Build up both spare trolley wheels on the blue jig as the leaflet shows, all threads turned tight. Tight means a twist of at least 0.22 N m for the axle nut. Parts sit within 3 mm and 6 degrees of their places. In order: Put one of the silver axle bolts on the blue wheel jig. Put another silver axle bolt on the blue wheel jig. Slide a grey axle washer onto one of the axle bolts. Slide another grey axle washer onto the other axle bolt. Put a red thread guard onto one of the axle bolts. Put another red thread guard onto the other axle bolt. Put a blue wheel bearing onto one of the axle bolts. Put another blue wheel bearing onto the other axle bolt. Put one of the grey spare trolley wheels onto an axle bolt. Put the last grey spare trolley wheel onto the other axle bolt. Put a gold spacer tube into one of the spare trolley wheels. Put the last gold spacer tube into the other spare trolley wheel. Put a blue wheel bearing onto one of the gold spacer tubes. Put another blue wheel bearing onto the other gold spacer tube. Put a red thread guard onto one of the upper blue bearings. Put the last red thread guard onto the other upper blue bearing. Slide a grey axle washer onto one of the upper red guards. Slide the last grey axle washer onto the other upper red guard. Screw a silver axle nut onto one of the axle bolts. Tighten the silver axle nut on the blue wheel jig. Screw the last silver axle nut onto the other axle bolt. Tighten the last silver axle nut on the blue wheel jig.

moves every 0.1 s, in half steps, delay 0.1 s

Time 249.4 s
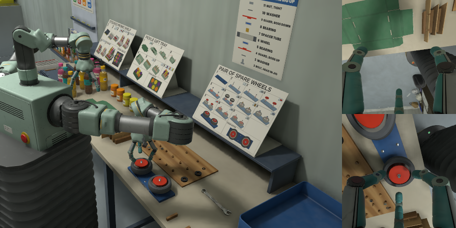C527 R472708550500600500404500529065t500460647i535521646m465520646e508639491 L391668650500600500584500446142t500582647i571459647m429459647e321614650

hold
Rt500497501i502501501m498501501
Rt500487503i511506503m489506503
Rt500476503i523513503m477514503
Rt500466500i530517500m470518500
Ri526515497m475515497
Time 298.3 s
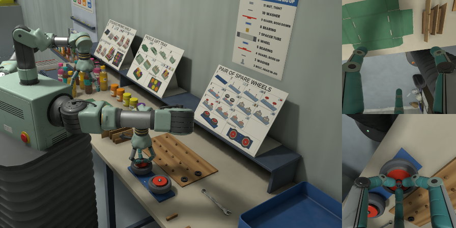C527 R472716550500600500562500578017t500484632i514508633m486508633e509633496 L391668650500600500584500446142t500582647i571459647m429459647e321614650

R498498500500458500500
hold
R498498500500498500500
hold
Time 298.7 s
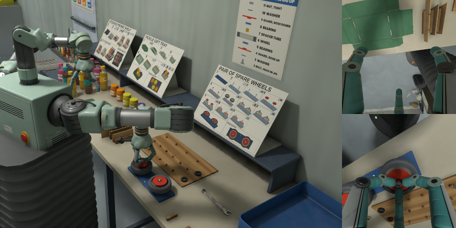C527 R472716551500600500537500593017t500484632i514508633m486508633e509631497 L391668650500600500584500446142t500582647i571459647m429459647e321613650

hold
Rt500504500i496498500m504498500
Rt500505500m504497500
Rt500505500i496498500m504497500
Rt500499500i496497500m505497500
Rt500501499i498498498m503498498
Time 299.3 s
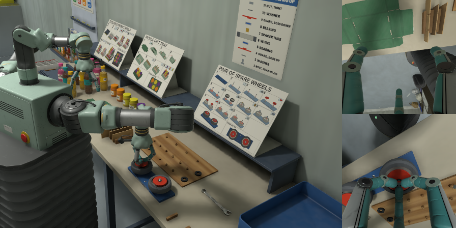C527 R472716551500600500537500593009t500488633i511507633m489506633e509631497 L391668650500600500584500446142t500582647i571459647m429459647e321613650

Rt500503497i496497496m505497496
R498498498500508500500m504498496
R496498497500544500500t500504498i496499498
R496498497500588500500
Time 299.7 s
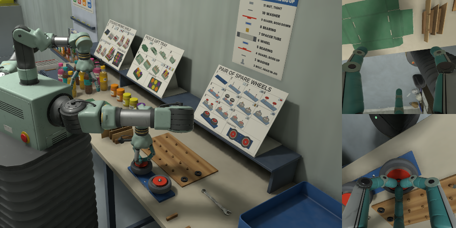C527 R472716551500600500538500592008t500487632i510505632m490505633e509631497 L391668650500600500584500446142t500582647i571459647m429459647e321614650

R498498498500618500500i496498497
R498500498500626500500i496497497e501520494
R498500500500628500500m505497496
R498500500500628500500t500504498i495496497
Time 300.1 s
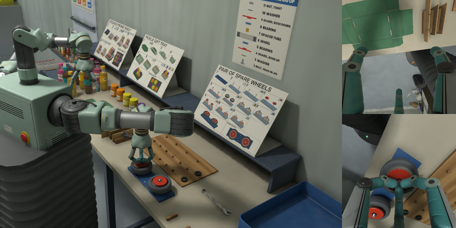C527 R472716550499600500585501552008t500488632i510506632m490506632e509635495 L391668650500600500584500446142t500582647i571459647m429459647e321613650

R498500500500630500500t500505497i494496496m506496495
R498500498500628498500
R498500498500628498500t500506497i493495495m507495495
R498500498500628500500t500506496i492495494m508495494e498516500
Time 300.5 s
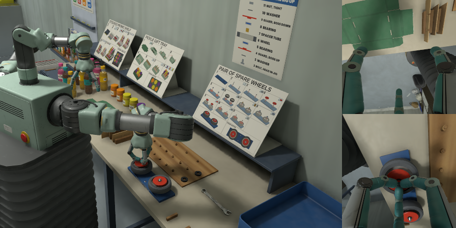C527 R472716551500600500597500475008t500488632i510506632m490506632e509638494 L391668650500600500584500446142t500582647i571459647m429459647e321613650

R498500500500628500500
R498500500500628500500t500507495i491494493m510494492
R498500500500628500500
R498500500500630500500t500508495i490493492m511493492
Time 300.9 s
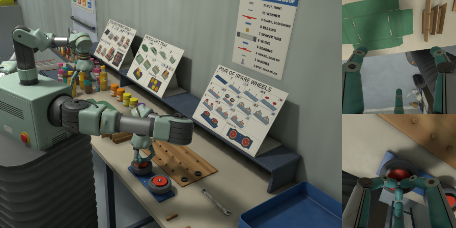C527 R472716550500600500549500413008t500488632i510506632m490506632e508641493 L391668650500600500584500446142t500582647i571459647m429459647e321614650

R498500500500630500500
R498500500500628500500e498516502
R498500500500628500500
R498500500500628500500
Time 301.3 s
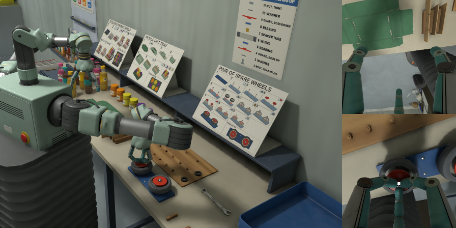C527 R472716551500600500471500404008t500488632i510506632m490506632e508645491 L391668650500600500584500446142t500582647i571459647m429459647e321614650

R498500498498628500500
R498500498498628500500
R498500500500628500500e498516502
R498500500500628500500
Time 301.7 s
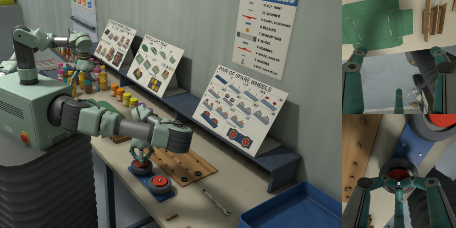C527 R472716550500600500411500454008t500488632i510506632m490506632e507648491 L391668650500600500584500446142t500582647i571459647m429459647e321614650

R498500500500628500500
R498500498500628500500
R498500500500628500500
R498500500500622500500
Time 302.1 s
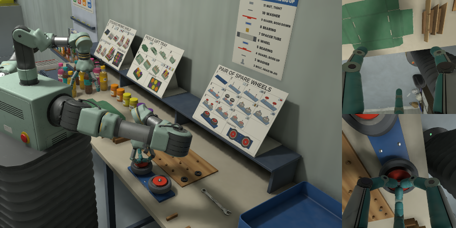C527 R472716550500600500405500533008t500488632i510506632m490506632e507651490 L391668650500600500584500446142t500582647i571459647m429459647e321614650

R498500500500584500500t500509494i490492491m511493490
R498500500500542500500
hold
hold
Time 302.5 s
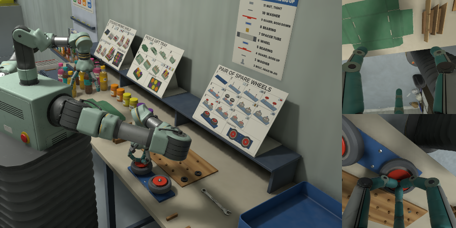C527 R472716550500600500438500579008t500488632i510506632m490506632e506654489 L391668650500600500584500446142t500582647i571459647m429459647e321614650

hold
R498500500500492500500t500504497i495496496m506496495
R498500498500480500500t500500501i499500500m501500500
R498498498500440500500t500498500i501501500m499501500e503486506
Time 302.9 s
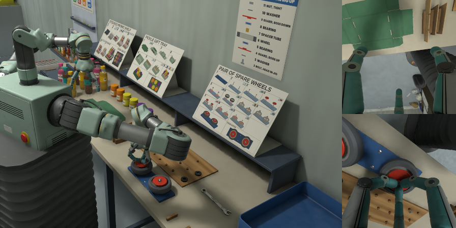C527 R472716550500600500438500578008t500488632i510506632m490506632e506654489 L391668650500600500584500446142t500582647i571459647m429459647e321614650

R498498498500400500500t500497500i503502500m497502500
R498500500500370500500t500496500
R498500500500362500500t500498500
R498498500502362500500
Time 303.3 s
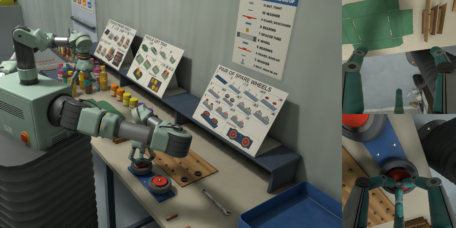C527 R472716550500600499404500528014t500484632i512508632m488507632e507651490 L391668650500600500584500446142t500582647i571459647m429459647e321614650

R496496499502362500500i501500500
R496496497500362500500m499501500e505478509
R498496498500362500500
R498496500500362500500m499501500
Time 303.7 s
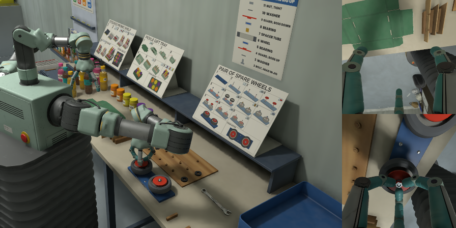C527 R472716550500600500416499445015t500484632i513508632m487508632e507648491 L391668650500600500584500446142t500582647i571459647m429459647e321614650

R498498500502362500500
R498498500502362500500m499500500
R498498498500362500500e505478507
R498498498500362500500
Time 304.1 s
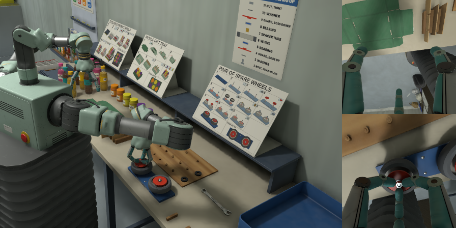C527 R472716550500600500498500400016t500484632i513508632m486508632e508644492 L391668650500600500584500446142t500582647i571459647m429459647e321614650

R498496500500362500500
R498496500500364500500
R498496500500364500500
R498498498502362500500e500476512
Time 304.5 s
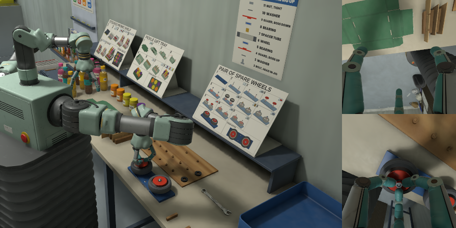C527 R472716550500600499567500426016t500484632i513508632m486508632e508641493 L391668650500600500584500446142t500582647i571459647m429459647e321614650

R498498498502362500500
R498498498500362500500
R496498499500362500500
R498498500500362500500
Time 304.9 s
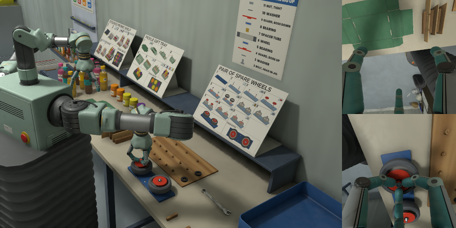C527 R472716550500600500600500503016t500484632i513508632m486508632e509637494 L391668650500600500584500446142t500582647i571459647m429459647e321614650

R498496500500362500500
R498496500500362500500
R496496499500370500500e500476518
R498498498500410500500
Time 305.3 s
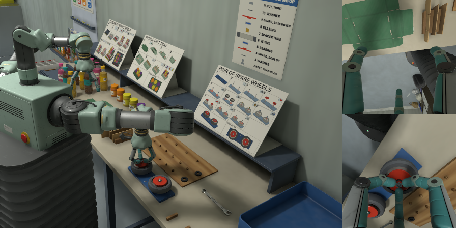C527 R472716550500600500554500584016t500484632i513508632m486508632e509632496 L391668650500600500584500446142t500582647i571459647m429459647e321614650

hold
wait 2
R498498500500500500500
hold
hold
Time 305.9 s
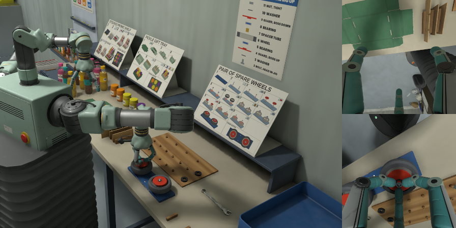C527 R472716550500600500537500593016t500484632i513508632m486508632e509631497 L391668650500600500584500446142t500582647i571459647m429459647e321614650

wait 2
Rt500505500i496498500m504498500
hold
Rm504498500
Rt500499500i501500500m504497500
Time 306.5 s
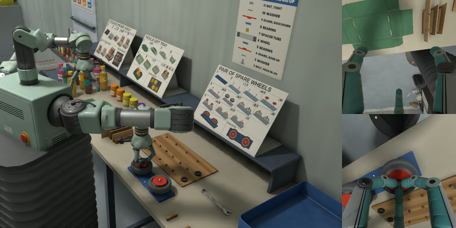C527 R472716550500600500537500593010t500488632i511507632m488507633e509631497 L391668650500600500584500446142t500582647i571459647m429459647e321614650

Rt500501499i498498498m502499498
Rt500503498i495497497m504498497
R498498498500524500500
R498498498500568500500i496498498
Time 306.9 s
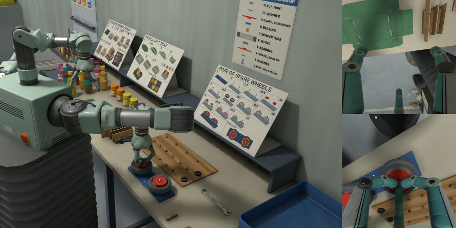C527 R472716550500600500538500593008t500488632i511506632m490506632e509631497 L391668650500600500584500446142t500582647i571459647m429459647e321614650

R496498497500606500500
R498498500500624500500
R498498500500628500500e500518498
R498500500500628500500
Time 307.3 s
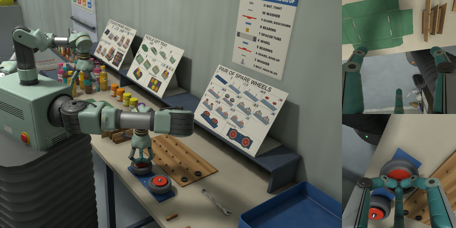C527 R472716550500600500585500552008t500488632i510506632m490506632e509634495 L391668650500600500584500446142t500582647i571459647m429459647e321614650

R498500498500628500500m503498498
R498498498500628500500t500503498
R498498498500628500500i496497498
R498498500498628500500
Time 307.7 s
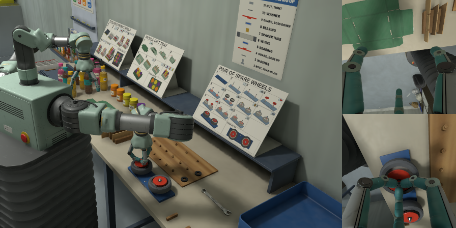C527 R472716550499600500594501465008t500488632i510506632m490506632e509639493 L391668650500600500584500446142t500582647i571459647m429459647e321614650

R498500500498628500500
R498500500500630498500t500504498i495496497m505497497e500512502
R498500498500630498500
R498500498500628498500t500505497i494495495m506496496
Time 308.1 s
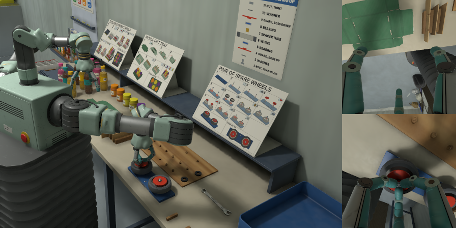C527 R472716550500600500549500413008t500488632i510506632m490506632e508641493 L391668650500600500584500446142t500582647i571459647m429459647e321614650

R498500500500628500500
R498500500500628500500t500506496i493495494m508496495
R498500500500628500500t500507496i492494494m508495494
R498500498500628500500
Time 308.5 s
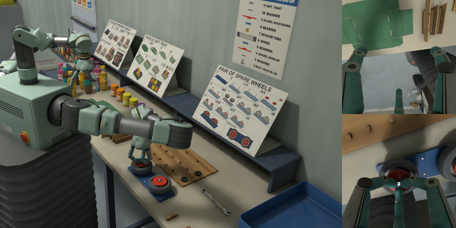C527 R472716550500600500471500404008t500488632i510506632m490506632e508644492 L391668650500600500584500446142t500582647i571459647m429459647e321613650

R498500498500628500500t500508495i491493493m510495493
R498500500500628500500i490493492m510494492e498516502
R498500500500628500500t500509494i489492491m511494492
R498500500500628500500
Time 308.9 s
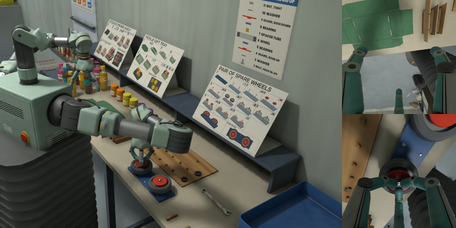C527 R472716550500600500411500455008t500488632i510506632m490506632e507648490 L391668650500600500584500446142t500582647i571459647m429459647e321613650

R498500500500628500500
R498500500498628500500
R498500500498628500500
R498500500500630500500e498514502
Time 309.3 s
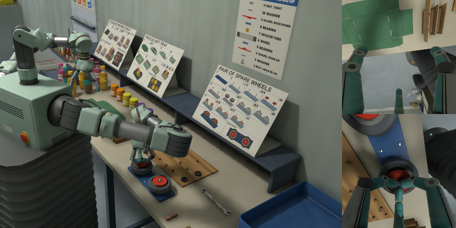C527 R472716550500600500409500542008t500488632i510506632m490506632e507652490 L391668650500600500584500446142t500582647i571459647m429459647e321613650

R498500498500606500500
R498500498500562500500
hold
hold
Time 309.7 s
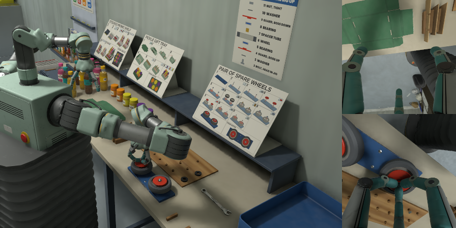C527 R472716550500600500438500579008t500488632i510506632m490506632e506653490 L391668650500600500584500446142t500582647i571459647m429459647e321614650

hold
R498500500500492500500t500507495i492494493m508495494
R498500500500480500500t500502498i497498498m503498498
R498500500500440500500t500499500i501500500m499500500
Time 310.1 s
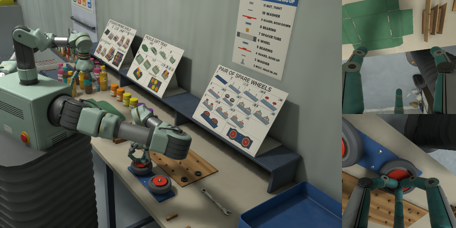C527 R472716550500600500437500578008t500488632i510506632m490506632e506653490 L391668650500600500584500446142t500582647i571459647m429459647e321614650

R498500500500400500500t500498500i502501500m498501500
R498500500502370500500t500496500i503502500m497502500
R498498500502362500500
R498498498500362500500i502501500
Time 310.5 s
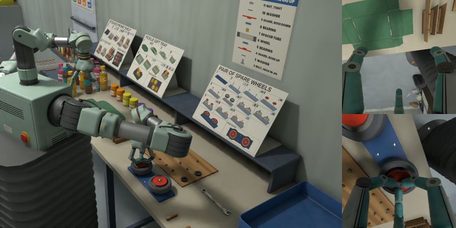C527 R472717550499600500404500528013t500485632i512508632m487507632e507651490 L391668650500600500584500446142t500582647i571459647m429459647e321614650

R496496497500362500500
R496496499500362500500
R498496500502362500500t500500501i501500501e503478508
R498498500500362500500m499501501
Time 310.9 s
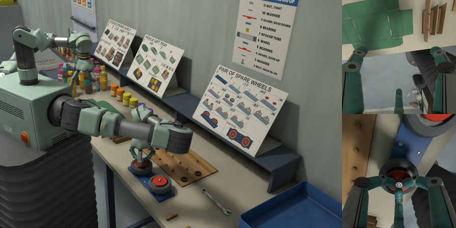C527 R472716550500600500416499445015t500484632i513508632m487507632e507648491 L391668650500600500584500446142t500582647i571459647m429459647e321614650

R498498498500362500500
R498498500500362500500
R498496498502362500500
R498496500502362500500e503478508
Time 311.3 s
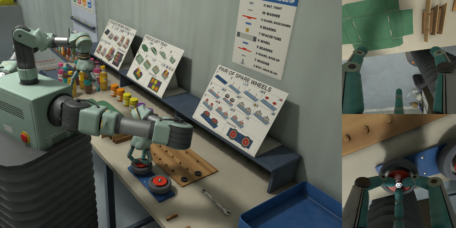C527 R472717550500600499488499401016t500484633i514508633m486508633e508645492 L391668650500600500584500446142t500582647i571459647m429459647e321613650

R498498498500362500500
R498498500500362500500
R498498500500364500500
R498496500500364500500
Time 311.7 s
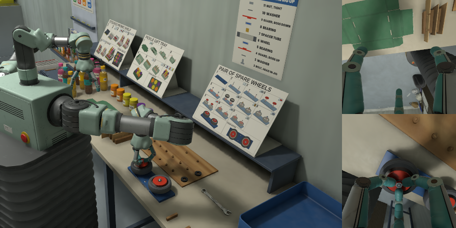C527 R472717550500600500568500426016t500484633i514508633m486508633e508641493 L391668650500600500584500446142t500582647i571459647m429459647e321614650

R498496498500362500500e502476512
R498498498500362500500
R498498498500362500500
R496498499500362500500
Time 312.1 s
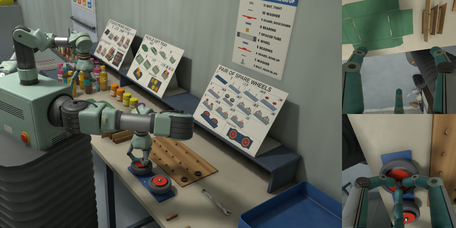C527 R472717550500600500600500503016t500484633i514508633m486508633e509637494 L391668650500600500584500446142t500582647i571459647m429459647e321614650

R498496500500362500500
R498496500500362500500e500476516
R498498500500370502500
R498498500500410500500
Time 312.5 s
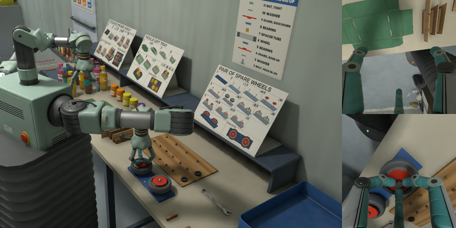C527 R472716551500600500554500584017t500484633i514508633m486508633e509632496 L391667650500600500584500446142t500582647i571459647m429459647e321613650

R498498498
hold
hold
R498498500500500500500
hold
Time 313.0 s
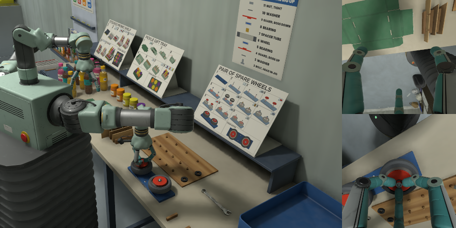C527 R472717550500600500538500593016t500484633i514508633m486508633e509631497 L391668650500600500584500446142t500582647i571459647m429459647e321613650

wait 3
Rt500505500i496497500m505497500
hold
Rt500505500i495497500
Rt500500499i499500499m501499499
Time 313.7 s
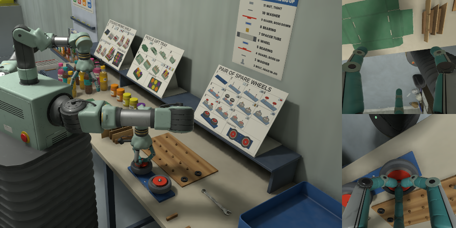C527 R472717551500600500537500593010t500487633i511506633m489506633e509632497 L391668650500600500584500446142t500582647i571459647m429459647e321613650

Rt500509493i487493489m513493489
Rt500518485i477487476m524486476
Rt500521482i474485472m526485471
Rt500521482m527485471
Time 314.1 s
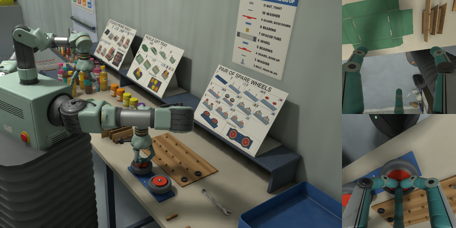C527 R472716551500600500538500593008t500488632i510506632m489505632e509631497 L391668650500600500584500446142t500582647i571459647m429459647e321613650

R498498498500524500500i474484471m527485470
R498498498500564500500t500521481i474484470m528485469
R498498498500602500500t500522480m528485468
R498498500500618500500i473483468m529484467e501516496
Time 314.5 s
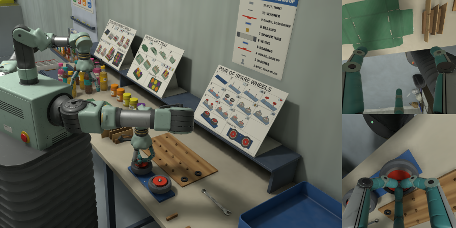C527 R472716550500600500558500582008t500488632i510506632m489506632e509632496 L391668650500600500584500446142t500582647i571459647m429459647e321613650

R498498500500622500500
R498498500500624500500t500523479i472483467m529484466
R498498498500624500500
R498498498500624500500
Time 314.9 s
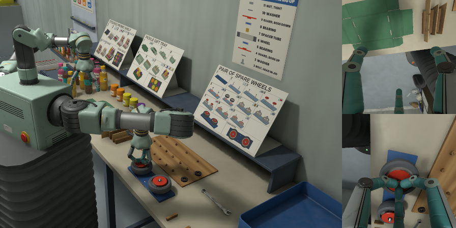C527 R472716551499600500598501519007t500489632i510506632m489506633e509636495 L391668650500600500584500446142t500582647i571459647m429459647e321613650

R498498500500624498500
R498498500500624498500
R498498500500622500500e498514502
R498498498500622500500
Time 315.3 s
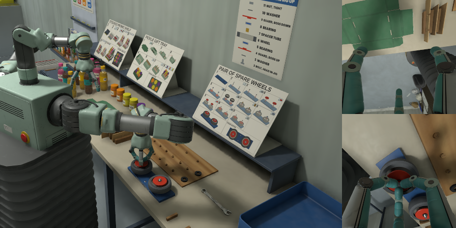C527 R472716551500600500583500444007t500489632i510507632m489506633e509640494 L391668650500600500584500446142t500582647i571459647m429459647e321613650

R498498498500624500500
R498498498500624500500
R498498500500624500500
R498498500500624500500
